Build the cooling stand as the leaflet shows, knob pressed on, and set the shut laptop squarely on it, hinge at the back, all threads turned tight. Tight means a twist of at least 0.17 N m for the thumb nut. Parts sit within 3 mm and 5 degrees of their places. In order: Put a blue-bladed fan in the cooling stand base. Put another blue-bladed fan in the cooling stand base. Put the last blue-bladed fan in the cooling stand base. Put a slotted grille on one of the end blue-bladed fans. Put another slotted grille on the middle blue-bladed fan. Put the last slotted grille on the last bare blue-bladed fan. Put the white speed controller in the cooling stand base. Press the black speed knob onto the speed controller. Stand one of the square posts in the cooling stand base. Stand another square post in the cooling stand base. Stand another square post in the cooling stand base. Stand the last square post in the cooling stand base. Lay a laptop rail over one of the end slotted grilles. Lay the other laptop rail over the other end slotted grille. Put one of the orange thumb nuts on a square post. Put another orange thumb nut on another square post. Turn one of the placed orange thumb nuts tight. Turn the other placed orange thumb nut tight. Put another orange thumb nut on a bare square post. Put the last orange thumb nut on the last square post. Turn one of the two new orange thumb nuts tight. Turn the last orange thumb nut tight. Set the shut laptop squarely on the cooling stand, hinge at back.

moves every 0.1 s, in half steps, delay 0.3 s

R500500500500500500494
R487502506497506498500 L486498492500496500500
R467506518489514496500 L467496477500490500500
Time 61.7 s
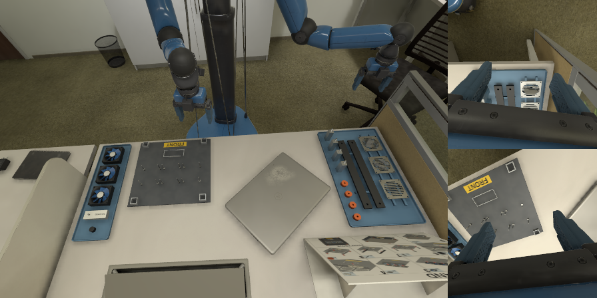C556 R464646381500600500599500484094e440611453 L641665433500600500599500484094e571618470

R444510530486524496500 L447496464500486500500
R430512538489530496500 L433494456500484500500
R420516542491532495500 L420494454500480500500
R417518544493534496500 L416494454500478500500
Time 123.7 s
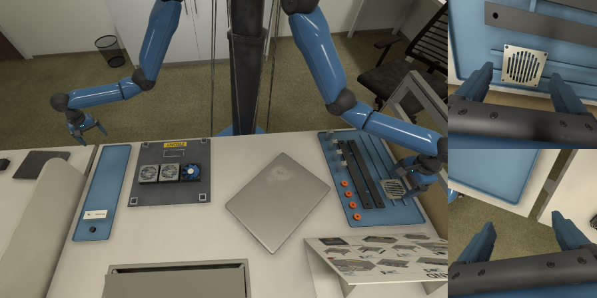C556 R335696402501600500418501442090e403646442 L651697336500600500495500600090e593641391

L516514505
L511522504
L503530502
L500534500
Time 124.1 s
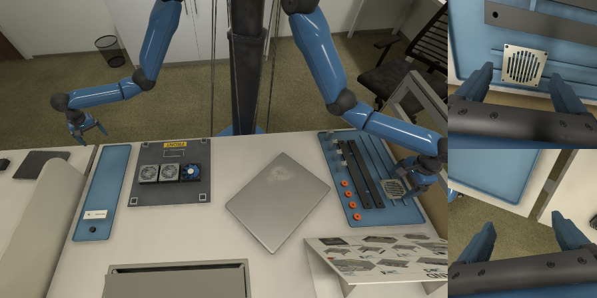C556 R335696402501600500419501442090e403646442 L652698336500600500496500600090e593640391

L500532500
L500526500
L500518500
hold
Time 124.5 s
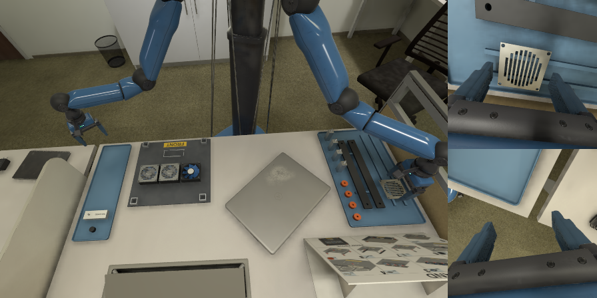C556 R335696402501600500419501442090e403646442 L653704337500600500496500600090e594640391

hold
L500500500
hold
L500500500500500500460
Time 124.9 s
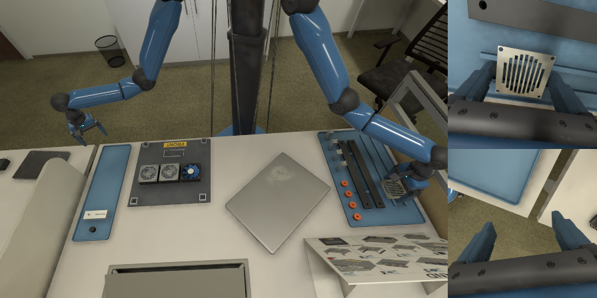C556 R335696402501600500419501442090e403646442 L653708337500600500496500600090e594639390

L500500500500500500460
L500500500500500500460
hold
L499498502500500500460
L499498502500500500490
L499496502500500500490
L490476501500500500490
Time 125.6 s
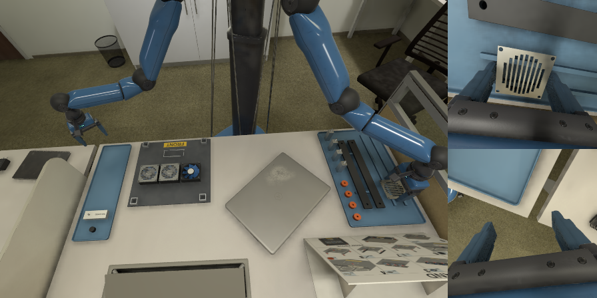C556 R335696402501600500419501442090e403646442 L653709337500600500496500600079e594639390

L476458502
L448460507
L421470510
L406474510
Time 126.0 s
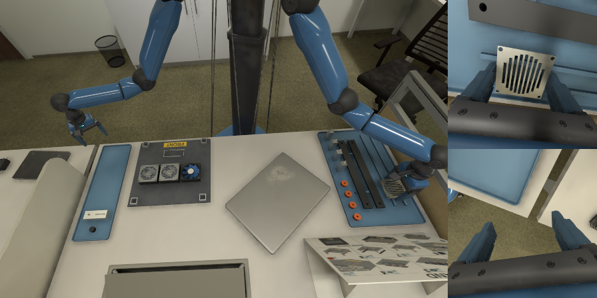C556 R335696402501600500419501442090e403646442 L652706337500600500496500600079e593640391

L401476512
L399476511
L399476511
L401480512500500500500
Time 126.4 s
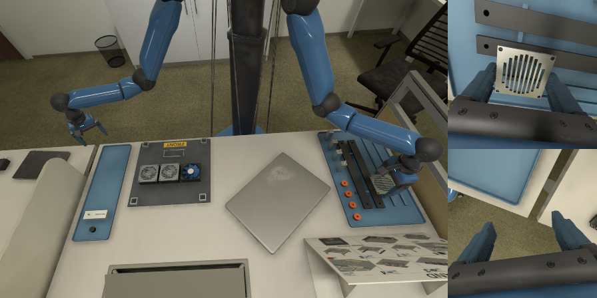C556 R335696402501600500419501442090e403646442 L637699339501600500496500600079e582649397

L399484511498500499500
L397490510496500500500
L397496510494500499500
L397498510494500499500
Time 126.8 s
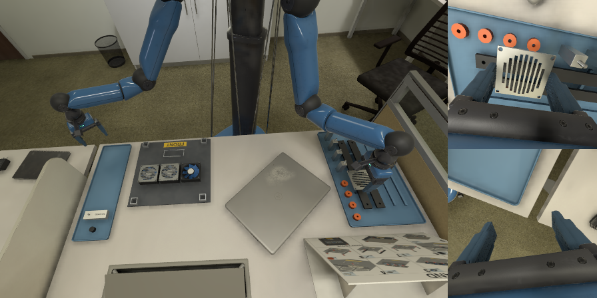C556 R335696402501600500419501442090e403646442 L614693341501600499496501600079e569656404

L396498512496500500500
L398500513495500501500
L399500511
L397500510498500503500
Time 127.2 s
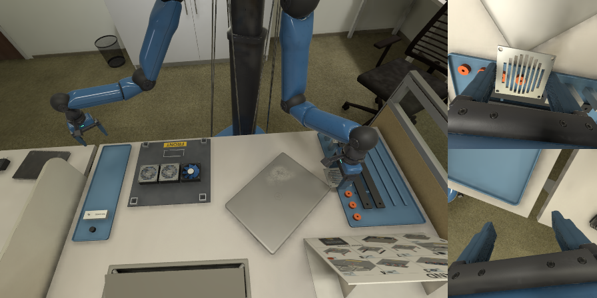C556 R335696402501600500419501442090e403646442 L592692343503600495496505600079e558660414

L395500511498500503500
L396500512498500503500
L396500512500500504500
L396500512500500504500
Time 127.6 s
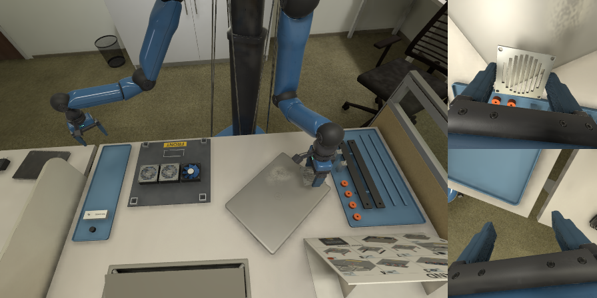C556 R335696402501600500419501442090e403646442 L569692346503600493496508600079e552662423

L397498510500500504500
L397500510500500504500
L395500511500500504500
L395500511501500505500
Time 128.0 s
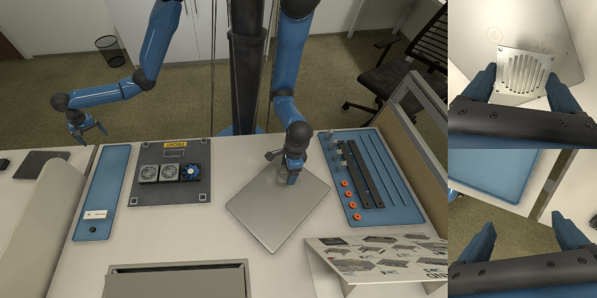C556 R335696402501600500419501442090e403646442 L546691348501600492496508600079e550662427

L395498511501502505500
L395498511501502505500
L396500512502500504500
L396500512
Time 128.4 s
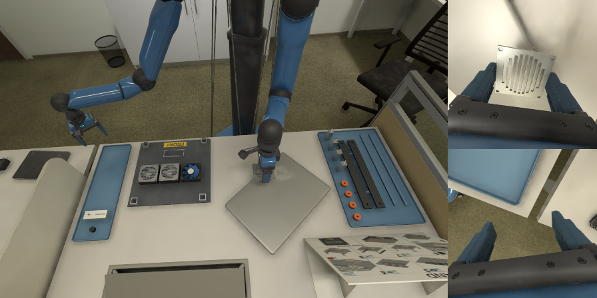C556 R335696402501600500419501442090e403646442 L523691350499600492496508600079e548662426

L394498512503500502500
L395498513
L396498512504500500500
L396500512505500499500
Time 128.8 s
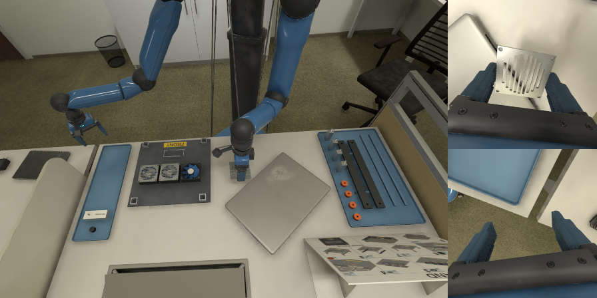C556 R335696402501600500419501442090e403646442 L500691353497600493496507600079e542661420

L396498512506500497500
L398498513506500497500
L401498512504500498500
L411498511
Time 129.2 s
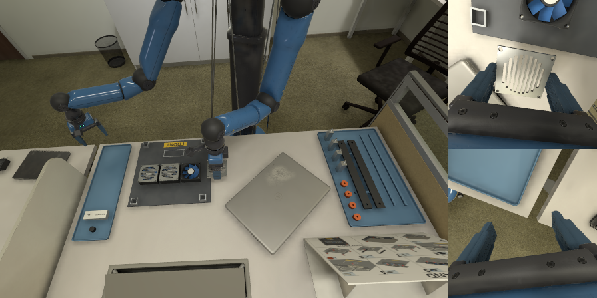C556 R335696402501600500419501442090e403646442 L477691356498600496496503600079e531658412

L428500509
L460512505
L487522502
L500518500502500501500
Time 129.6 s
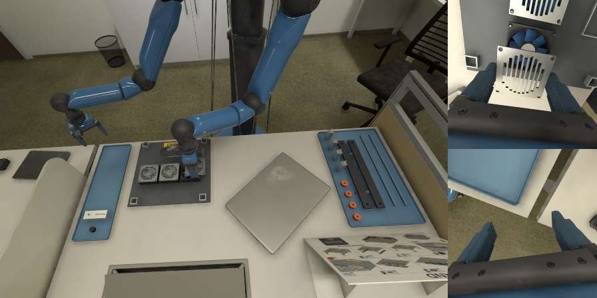C556 R335697402501600500419501442090e403646442 L456691358501600500496500600079e517652406

hold
hold
hold
L503508502
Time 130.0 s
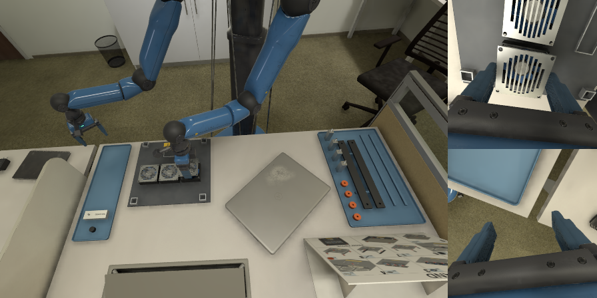C556 R335696402501600500419501442090e403646442 L450695359500600500496500600079e514651405

L505518503
L505518503
L502514501
L500512500
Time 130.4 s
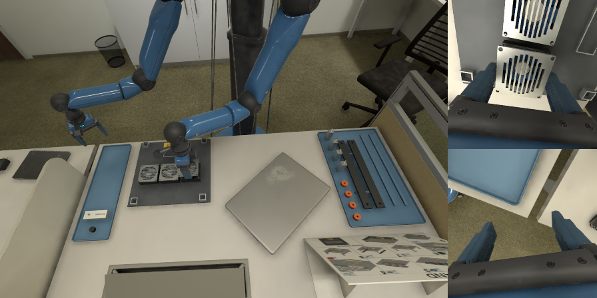C556 R335697402501600500419501442090e403646442 L451695359500600500496500600079e514651405

L500512500
L500512500
L500512500
L500508500
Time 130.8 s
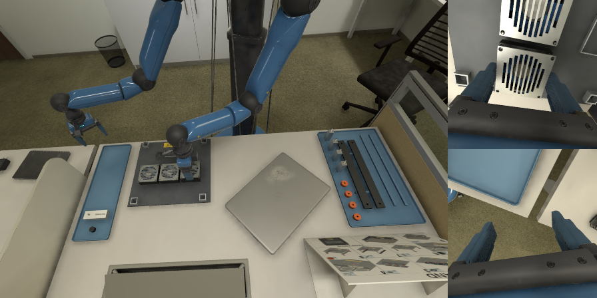C556 R335696402501600500419501442090e403646442 L451699359500600500496500600079e515651406

hold
hold
R500500500500500500460 L502504501501500498511
hold
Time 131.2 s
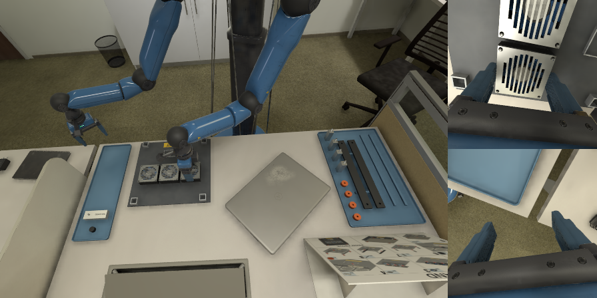C556 R335696402501600500419501442090e403646442 L451701359500600500496500600079e515652406

hold
hold
L500500500
hold
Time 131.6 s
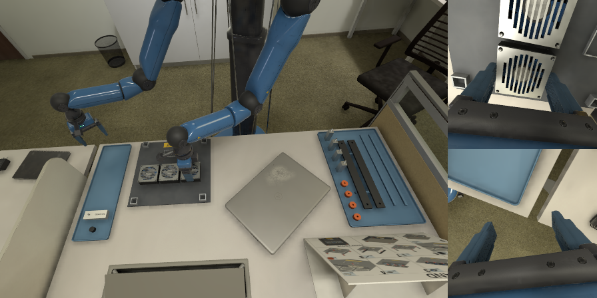C556 R335696402501600500419501442085e403646442 L451701359500600499496501600079e515652406

R503500499 L500494500500502500500
R517500491 L505474499500504500500
R533500480 L514458496500508500500
R546500473 L543466490500526500500
